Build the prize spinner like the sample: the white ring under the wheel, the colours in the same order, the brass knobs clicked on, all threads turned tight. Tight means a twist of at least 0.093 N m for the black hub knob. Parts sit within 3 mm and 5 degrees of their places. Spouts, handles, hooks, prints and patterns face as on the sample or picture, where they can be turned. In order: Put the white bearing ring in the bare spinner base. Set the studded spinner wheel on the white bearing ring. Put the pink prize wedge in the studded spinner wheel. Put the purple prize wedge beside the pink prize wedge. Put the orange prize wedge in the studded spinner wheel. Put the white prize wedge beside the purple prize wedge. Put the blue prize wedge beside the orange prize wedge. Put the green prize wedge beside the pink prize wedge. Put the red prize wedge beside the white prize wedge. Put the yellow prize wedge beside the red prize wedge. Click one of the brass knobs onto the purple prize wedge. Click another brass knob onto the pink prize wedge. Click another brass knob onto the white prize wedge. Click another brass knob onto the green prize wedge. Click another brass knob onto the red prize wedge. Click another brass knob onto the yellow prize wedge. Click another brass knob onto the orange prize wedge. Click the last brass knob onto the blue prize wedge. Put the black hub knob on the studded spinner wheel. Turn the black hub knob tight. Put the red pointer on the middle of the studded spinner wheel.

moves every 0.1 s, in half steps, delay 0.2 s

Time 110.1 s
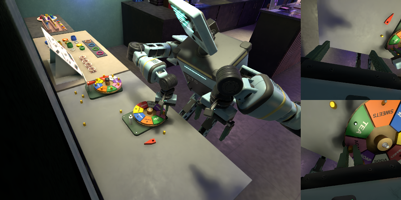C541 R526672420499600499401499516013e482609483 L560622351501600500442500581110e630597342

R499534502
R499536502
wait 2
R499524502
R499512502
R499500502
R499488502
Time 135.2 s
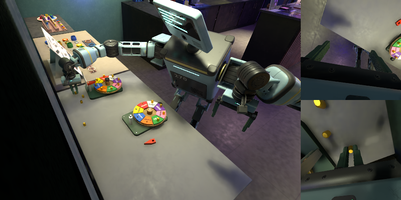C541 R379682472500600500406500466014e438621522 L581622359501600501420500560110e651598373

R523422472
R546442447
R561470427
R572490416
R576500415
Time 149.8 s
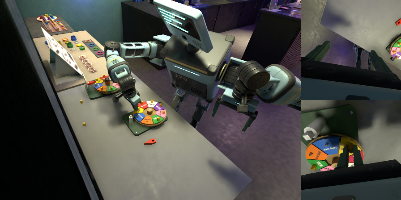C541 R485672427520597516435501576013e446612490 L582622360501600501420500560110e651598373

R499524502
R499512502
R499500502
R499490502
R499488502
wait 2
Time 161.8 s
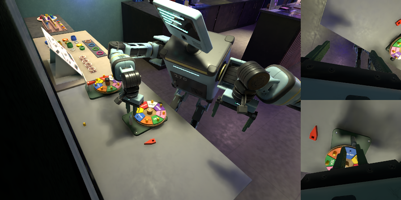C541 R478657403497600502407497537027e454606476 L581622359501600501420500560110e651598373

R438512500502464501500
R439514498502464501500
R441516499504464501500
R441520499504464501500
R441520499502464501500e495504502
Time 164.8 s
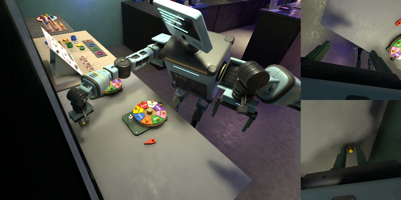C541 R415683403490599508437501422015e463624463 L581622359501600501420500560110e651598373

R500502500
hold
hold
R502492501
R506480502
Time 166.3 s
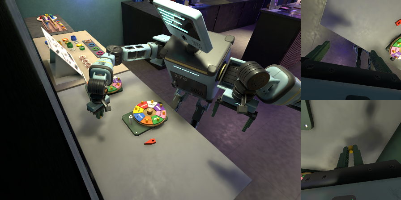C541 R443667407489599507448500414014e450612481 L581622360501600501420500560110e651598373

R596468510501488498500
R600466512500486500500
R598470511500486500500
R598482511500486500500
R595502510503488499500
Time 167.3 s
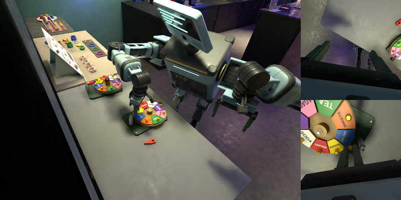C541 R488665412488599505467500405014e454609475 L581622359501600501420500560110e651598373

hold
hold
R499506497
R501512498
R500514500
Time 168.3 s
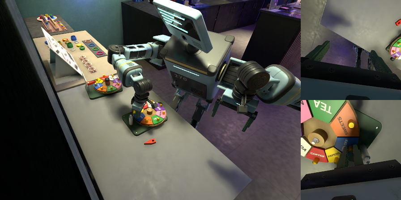C541 R489672412488599503468499405014e454611475 L582622360501600501420500560110e651598373

R498530499
R498536499
hold
R497536501
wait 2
R497524501
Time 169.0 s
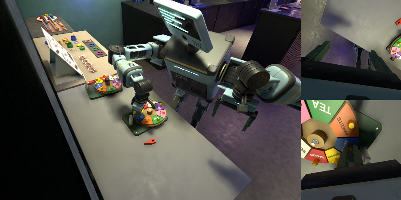C541 R489672412488599503468499405014e454611474 L582622360501600501420500560110e651598373

R497512501
R497500501
R497490501
R497490501
hold
hold
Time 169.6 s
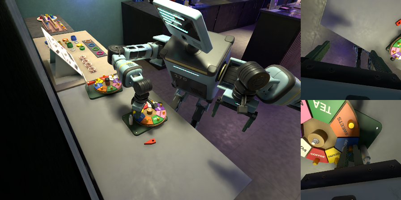C541 R489671412488599503468499405014e454611475 L581622359501600501420500560110e651598373

hold
R501498498
R501502496502500501510
hold
R501500498501500498500
hold
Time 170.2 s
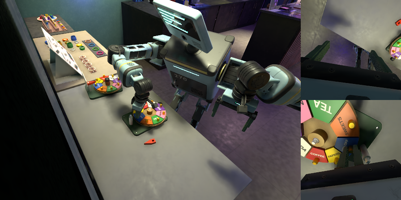C541 R489672411487599504468499405023e454611474 L581622360501600501420500560110e651598373

R499498502
R499488502
R501474503
R507462509500496500500
R516458519501488498520
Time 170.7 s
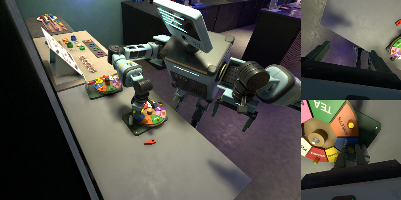C541 R489670412488599504468500405024e454610475 L581622359501600501420500560110e651598373

R526468529501478496500
R531484537503468497500
R536494541503464497500
R541498545504464495500
R541500545502464494500e493496512
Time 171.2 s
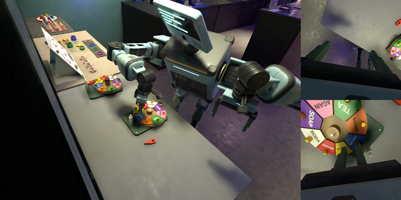C541 R495662418489599503487501401024e453607478 L581622359501600501420500560110e651598373

R539500544502464494500
R537500544502464494500
R536502541502464494500
R539504544501464496500
R542506548501464496500
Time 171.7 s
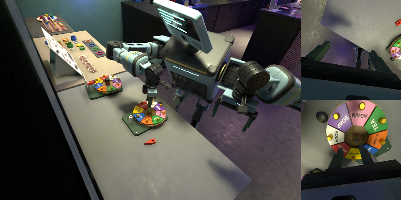C541 R506662430493600501521503402044e451607481 L581622359501600501420500560110e651598373

R543508550501464496500
R542510548501464496500e499502497
R536514541501464496500e502504494
R532520535502466494500e503512493
R527538531500476494500e500526494 Le498500499
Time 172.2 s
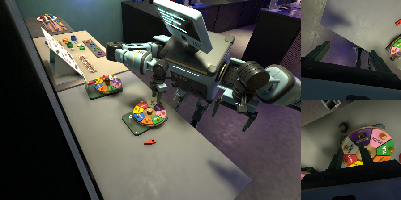C541 R517664443496600500553502415044e451608480 L581622360501600501420500560110e651598373

R522552525500484496500
R515550516499492497500
R507534505499498497500
R502518501
hold
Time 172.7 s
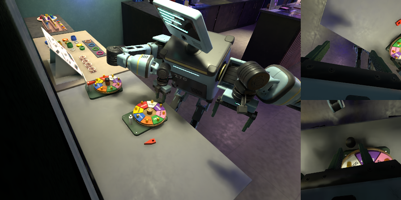C541 R523675449499600499567500425044e451615478 L581622359501600501420500560110e651598373

hold
hold
R497506501
R497514501
R499524502
R500530500
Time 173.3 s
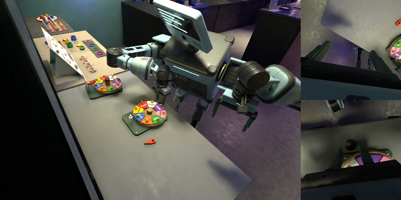C541 R523678450500600499566499425044e451617478 L581622359501600501420500560110e651598373

R500526500
R500518500500500500476
R500510500
hold
R500504500
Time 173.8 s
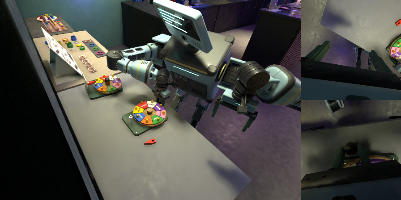C541 R523683450500600499566499425031e451621478 L581622359501600501420500560110e651598373

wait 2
R500494500
R500480500
R500456500e499466504
R499436497e500454504
R494422487500496500500e502448507
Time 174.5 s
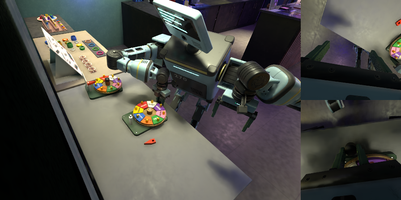C541 R523678450500600499566499425030e451617478 L581622359501600501420500560110e651598373

R484422475500490500500
R472440455500482500500
R462464441502476501500
R455480427500472500500
R451488424500468500500
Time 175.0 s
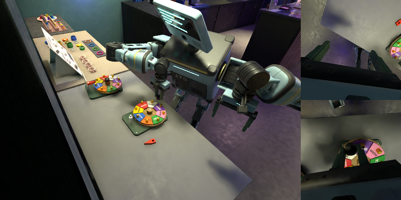C541 R517661441500600499575500434030e451609481 L581622360501600501420500560110e651598373

R455498432500470500500e503504493
R466508442499476502500
R476512461497484501500
R487514478497492501500
R495510492
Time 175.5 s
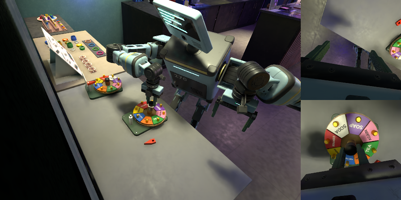C541 R507661424500600500588500453030e451611479 L581622359501600501420500560110e651598373

hold
R500500500500500500500
hold
hold
R500506500
R500510500501500498500
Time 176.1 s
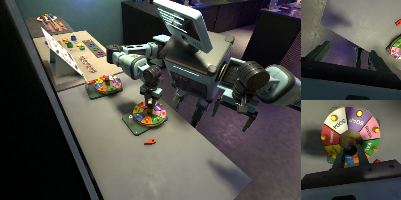C541 R506663423499600499589500454030e451612478 L581622359501600501420500560110e651598373

R500514500
R500514500
R500514500
R500514500500508500500
R500510500500544500500
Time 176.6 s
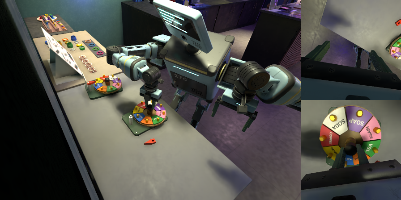C541 R506666423500600499589499454030e451614478 L581622360501600501420500560110e651598373

R498504499500582500500
R498504499500602500500e503492499
R501504498500604500500
R501504498500606500500
R501504498500606500500e503490499
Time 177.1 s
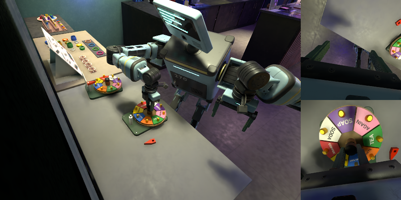C541 R506666424500600500538500408030e451613479 L581622360501600501420500560110e651598373

R501504498500606500500
R499504497502606501500
R499504497502606501500
R499504497502608501500e501488498
R499504497502608501500
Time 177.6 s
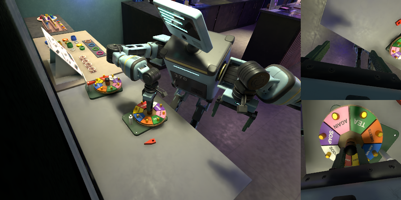C541 R506666424500600499445499416030e451611479 L582622360501600501420500560110e651598373

R499504497502608501500
R499504497502606501500
R499504497502606501500e503490499
R500504496503606499500
R499504497503606499500
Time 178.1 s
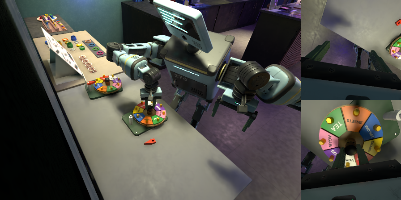C541 R506666424500600499400500499030e452608479 L582622360501600501420500560110e651598373

R497504497500608500500e501486503
R497504497500608500500
R497504497500608500500
R497504497500608500500
R497504497500608500500e504482501
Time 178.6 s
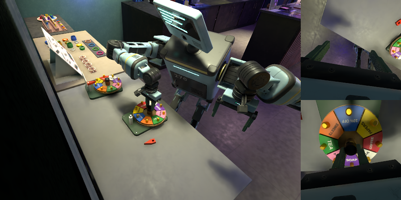C541 R506667424500600499443501582030e452605479 L582622360501600501420500560110e651598373

R497504497500606500500
R497504497502606501500
R497504497502600501500
R496502499500564500500
hold
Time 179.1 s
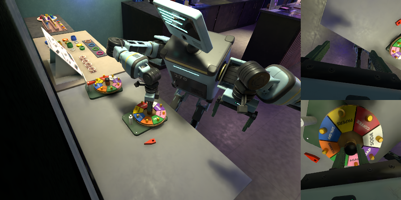C541 R506667423500600499535501594030e453601479 L582622360501600501420500560110e651598373

hold
hold
R496502499500502500510
hold
R498502499
hold
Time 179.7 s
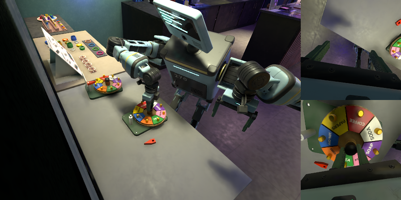C541 R506667423500600499545501589040e453601480 L582622359501600501420500560110e651598373

R502500501500474500500
R500500500500430500500
R500500500500398500500e498508499
R500500500500388500500
R501500498500388500500
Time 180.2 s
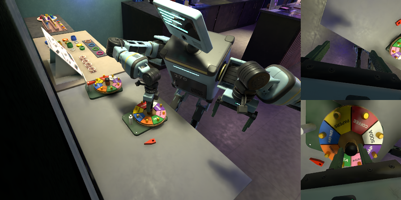C541 R506667423500600499514501599040e453603479 L581622359501600501420500560110e651598373

R500500500500390500500
R500500500500388500500
R500500500500386500500e498510499
R500500500500388500500
R500498500501388498500
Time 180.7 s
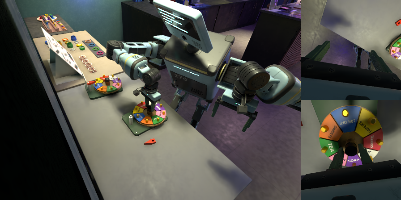C541 R506667423500600500421500562040e452606479 L581622359501600501420500560110e651598373

R500500500501388498500e497506501
R498500499498388499500
R500500500498388499500
R500500500500390500500
R500500500500390500500
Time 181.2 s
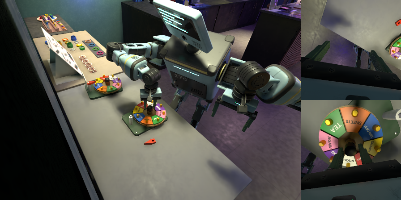C541 R506667423500600500407500463040e452609479 L581622359501600501420500560110e651598373

R500500500500388500500e497506501
R500500500500386500500
R500500500500388500500
R500500500501388498500e501506498
R500500500501388498500
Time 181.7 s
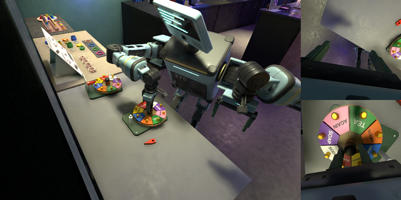C541 R506667423500600500485500401040e451612478 L581622359501600501420500560110e651598373

R500500500498388499500
R500500500498388499500
R500500500500388500500e501506498
R500500500500388500500
R500500500500388500500
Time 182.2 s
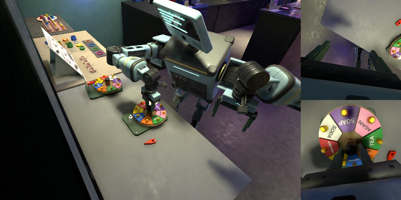C541 R506667423500600499577499437040e451614478 L581622359501600501420500560110e651598373

R500500500500388500500e501506498
R500500500500388500500
R500500500500388500500e500500500
R500500500500414500500
R500498500500456500500
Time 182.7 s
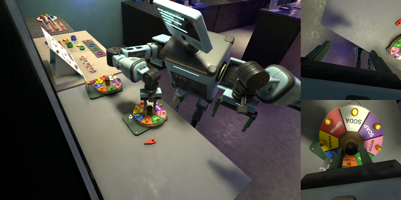C541 R506667423500600500594500535040e451616478 L581622359501600501420500560110e651598373

hold
hold
R500500500500502500479
hold
hold
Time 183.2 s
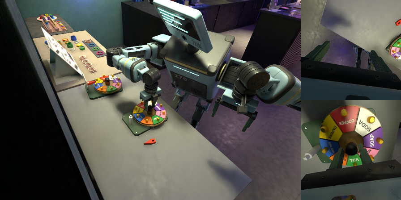C541 R506666423500600500579500561040e451616478 L581622359501600501420500560110e651598373

hold
R499500497500526500500
R499500497500570500500
R499500497499600502500
R499500497499612502500e499488502
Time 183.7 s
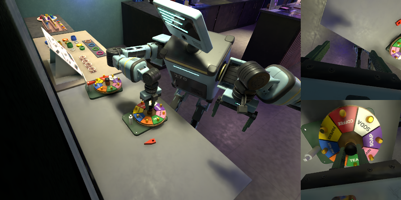C541 R506667424500600500587500549030e451616478 L581622360501600501420500560110e651598373

R499500497500614500500
R499500497500614500500
R499500497501614503500
R499500497502614501500e503486499
R499500497502614501500
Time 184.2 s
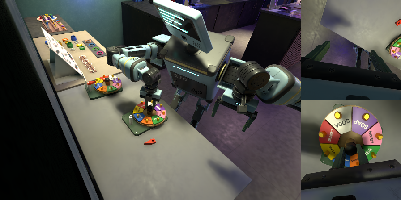C541 R506667424500600499588499452030e451614478 L581622360501600501420500560110e651598373

R499500497502614501500
R499500497502614501500
R499500497502612501500
R499500497502612501500e503490497
R499500497502614501500
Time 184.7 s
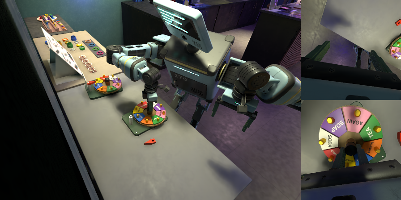C541 R506667424500600499503499400030e451612479 L581622360501600501420500560110e651598373

R499500497503614499500e503486499
R499500497503616499500
R499500497503612499500
R499500497503614499500
R499500497503614499500e502486501
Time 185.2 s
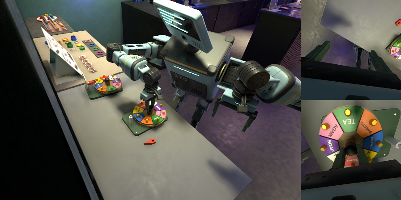C541 R506667424500600499415499448030e451609479 L582622360501600501420500560110e651598373

R499500497503614499500
R499500497503614499500
R499500497501614498500
R499500497501614498500e500484504
R499500497501612498500
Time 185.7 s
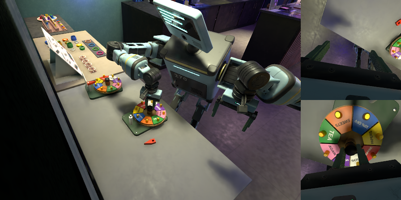C541 R506667424499600500412499547030e452606479 L582622360501600501420500560110e651598373

R499500497501612498500
R499500497501614498500
R499500497500614500500
R499500497500614500500e503480503
R499500497498588499500
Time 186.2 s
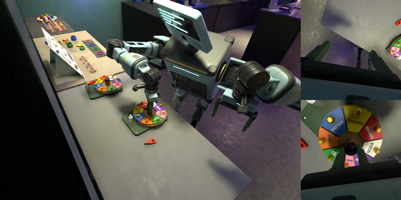C541 R506667424500600500496500600030e453603479 L582622360501600501420500560110e651598373

R499500497498544499500
hold
hold
R499500497498502499510
hold
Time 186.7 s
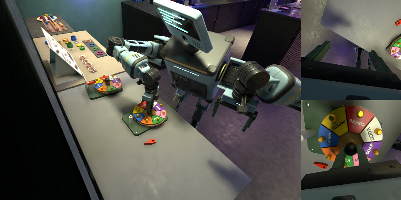C541 R506667424500600500545500590030e453601479 L581622360501600501420500560110e651598373

R498500499500500500500
hold
R500500500500492500500
R500500500498454499500
R500500500498412499500
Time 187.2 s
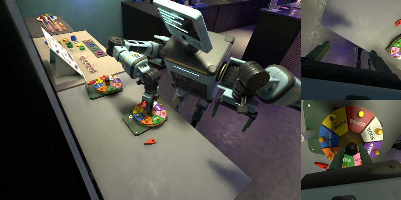C541 R506667423500600500544500590040e453601479 L581622359501600501420500560110e651598373

R500502500500392500500
R500500500500388500500e499512497
R500500500500388500500
R500500500500390500500
R500500500498388499500e498510499
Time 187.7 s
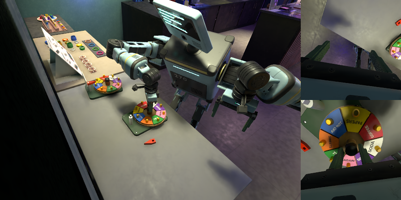C541 R506667423500600500462500593040e452605479 L581623359501600501420500560110e651598373

R500500500498388499500
R500500500500388500500
R500502500500386500500
R500500500500388500500e497510501
R500500500500390500500
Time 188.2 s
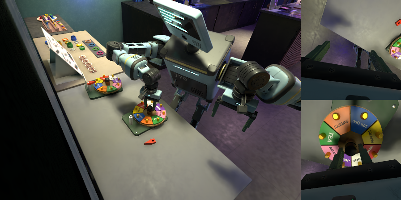C541 R506667423500600500401500514040e452608479 L581622360501600501420500560110e651598373

R500500500500388500500
R500500500501388498500e497508501
R500500500501388498500
R500500500498388499500
R500500500498386499500e501508498
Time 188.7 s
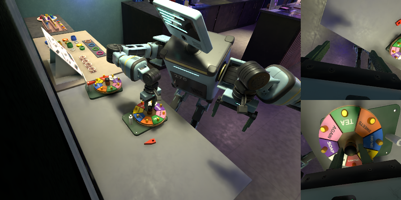C541 R506667423500600500437500422040e451611479 L581622359501600501420500560110e651598373

R500500500500390500500
R500500500500388500500
R500500500500388500500e501506498
R500500500500388500500
R500500500500388500500
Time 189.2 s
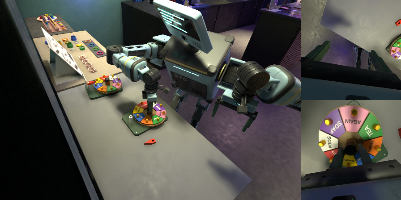C541 R506667423500600500536500407040e451613478 L581622359501600501420500560110e651598373

R500500500501388498500e501508498
R500500500501388498500
R500500500498388499500
R500500500498388499500e500504500
R500500500500388500500
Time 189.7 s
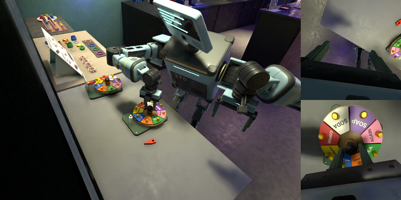C541 R506667423500600500599500484040e451616478 L581622359501600501420500560110e651598373

R500500500500396500500
R500500500500434500500
R500500500500476500500
hold
R500500500500500500479
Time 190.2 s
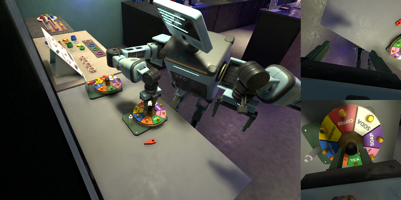C541 R506667423500600500580500561040e451617478 L581622359501600501420500560110e651598373

hold
hold
hold
R498500499500508500500
R498500499499548502500e499490502
